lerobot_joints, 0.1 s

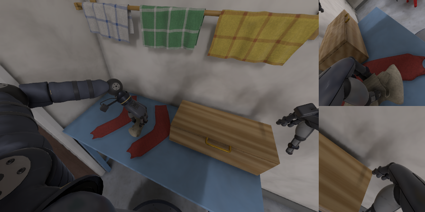R joints 69 64 -55 125 -119 87 -126, 500 -260 233, 0 0 -100, 100 0 0, 96, tips 15 -12 123, 21 106 124, 4 106 125, -13 107 122, -28 104 102. L joints 82 76 -98 108 118 -57 -69, 421 288 82, 1 0 -100, -5 100 0, 12, tips 16 -29 125, 21 -56 126, 4 -55 126, -13 -51 122, -27 -50 109. Torso joints 636. Base. Head 25 45. Camera 124 34 590, 64 30 -71, 42 -91 0
{"right_j1.pos": 68.9, "right_j2.pos": 63.9, "right_j3.pos": -54.9, "right_j4.pos": 124.7, "right_j5.pos": -119.2, "right_j6.pos": 87.2, "right_j7.pos": -126.1, "right_grip.pos": 100, "right_thumb_x.pos": 14.9, "right_thumb_y.pos": -12.0, "right_thumb_z.pos": 123.1, "right_index_x.pos": 21.1, "right_index_y.pos": 105.6, "right_index_z.pos": 124.2, "right_middle_x.pos": 3.9, "right_middle_y.pos": 106.3, "right_middle_z.pos": 125.3, "right_ring_x.pos": -12.5, "right_ring_y.pos": 106.7, "right_ring_z.pos": 121.6, "right_little_x.pos": -28.2, "right_little_y.pos": 104.4, "right_little_z.pos": 102.2, "left_j1.pos": 81.5, "left_j2.pos": 75.9, "left_j3.pos": -97.9, "left_j4.pos": 108.2, "left_j5.pos": 117.9, "left_j6.pos": -56.7, "left_j7.pos": -68.7, "left_grip.pos": 12, "left_thumb_x.pos": 15.8, "left_thumb_y.pos": -28.9, "left_thumb_z.pos": 124.9, "left_index_x.pos": 20.9, "left_index_y.pos": -56.1, "left_index_z.pos": 126.1, "left_middle_x.pos": 4.5, "left_middle_y.pos": -55.0, "left_middle_z.pos": 125.9, "left_ring_x.pos": -13.0, "left_ring_y.pos": -50.7, "left_ring_z.pos": 122.5, "left_little_x.pos": -27.2, "left_little_y.pos": -50.5, "left_little_z.pos": 109.5, "t1.pos": 636.3, "forward.pos": 0.0, "left.pos": 0.0, "turn_left.pos": 0.0, "pan.pos": 24.9, "tilt.pos": 45.1}

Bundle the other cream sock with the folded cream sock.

{"right_j1.pos": 68.9, "right_j2.pos": 64.0, "right_j3.pos": -54.9, "right_j4.pos": 124.8, "right_j5.pos": -119.2, "right_j6.pos": 87.1, "right_j7.pos": -126.1, "right_grip.pos": 100, "right_thumb_x.pos": 14.9, "right_thumb_y.pos": -12.0, "right_thumb_z.pos": 123.1, "right_index_x.pos": 21.1, "right_index_y.pos": 105.6, "right_index_z.pos": 124.3, "right_middle_x.pos": 3.9, "right_middle_y.pos": 106.3, "right_middle_z.pos": 125.3, "right_ring_x.pos": -12.6, "right_ring_y.pos": 106.7, "right_ring_z.pos": 121.6, "right_little_x.pos": -28.2, "right_little_y.pos": 104.3, "right_little_z.pos": 102.2, "left_j1.pos": 81.0, "left_j2.pos": 77.0, "left_j3.pos": -98.4, "left_j4.pos": 114.3, "left_j5.pos": 113.6, "left_j6.pos": -52.7, "left_j7.pos": -61.6, "left_grip.pos": 0, "left_thumb_x.pos": 16.7, "left_thumb_y.pos": -47.3, "left_thumb_z.pos": 119.7, "left_index_x.pos": 20.2, "left_index_y.pos": -45.7, "left_index_z.pos": 122.4, "left_middle_x.pos": 4.7, "left_middle_y.pos": -49.8, "left_middle_z.pos": 123.8, "left_ring_x.pos": -13.0, "left_ring_y.pos": -47.6, "left_ring_z.pos": 121.4, "left_little_x.pos": -27.1, "left_little_y.pos": -50.5, "left_little_z.pos": 109.5, "t1.pos": 636.3, "forward.pos": 0.0, "left.pos": 0.0, "turn_left.pos": 0.0, "pan.pos": 25.0, "tilt.pos": 45.0}
